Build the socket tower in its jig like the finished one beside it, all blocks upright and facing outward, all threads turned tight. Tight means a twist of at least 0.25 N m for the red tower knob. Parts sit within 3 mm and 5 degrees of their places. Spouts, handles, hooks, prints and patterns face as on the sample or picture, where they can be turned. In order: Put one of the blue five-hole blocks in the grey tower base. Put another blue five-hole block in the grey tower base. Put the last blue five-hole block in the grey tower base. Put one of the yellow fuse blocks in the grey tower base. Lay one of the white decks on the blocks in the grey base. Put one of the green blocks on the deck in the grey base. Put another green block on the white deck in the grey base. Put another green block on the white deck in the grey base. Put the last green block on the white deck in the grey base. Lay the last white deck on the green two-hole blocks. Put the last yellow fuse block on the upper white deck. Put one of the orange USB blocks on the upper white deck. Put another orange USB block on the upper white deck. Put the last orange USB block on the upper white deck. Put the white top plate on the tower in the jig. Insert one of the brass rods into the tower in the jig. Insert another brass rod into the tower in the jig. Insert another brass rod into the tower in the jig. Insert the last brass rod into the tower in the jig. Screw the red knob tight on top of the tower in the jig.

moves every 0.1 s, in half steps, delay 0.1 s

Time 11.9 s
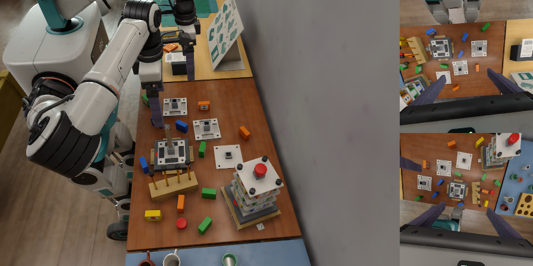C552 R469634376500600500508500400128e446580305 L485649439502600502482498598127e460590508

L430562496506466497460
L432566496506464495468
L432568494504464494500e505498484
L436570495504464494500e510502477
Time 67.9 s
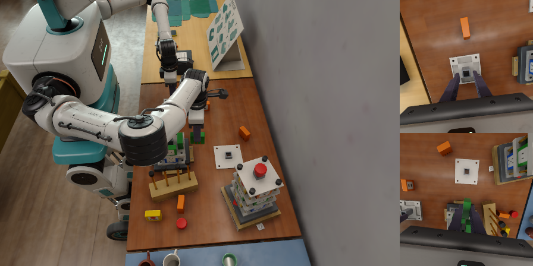C552 R494689393500600499499499400020e471601325 L467713464500600500505500400041e448625533

R455490584502494500500
R437488561502494500500
R421490529502494500500
R422502491502494500500
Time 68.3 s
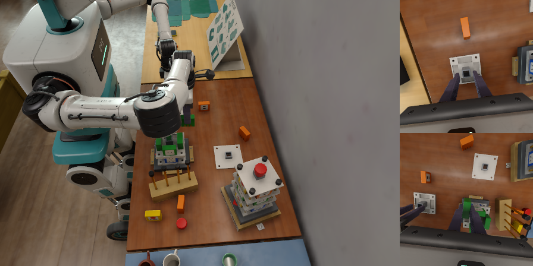C552 R483687410500600499503499400020e476599339 L467713464500600500505500400041e448625533

R433516466500494502500
R453534468500496502500
R470546479
R485544491e506518503
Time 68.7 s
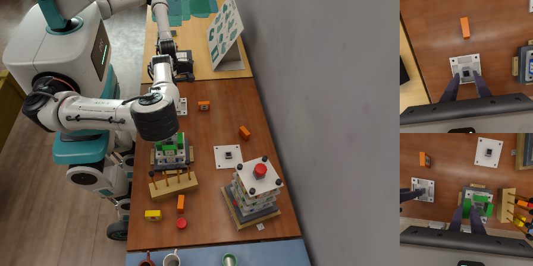C552 R469691406500600500507500400020e475599336 L467713463500600500505500400041e448625533

R496532498e504508504
R500518500e502504502
Re502506502
hold
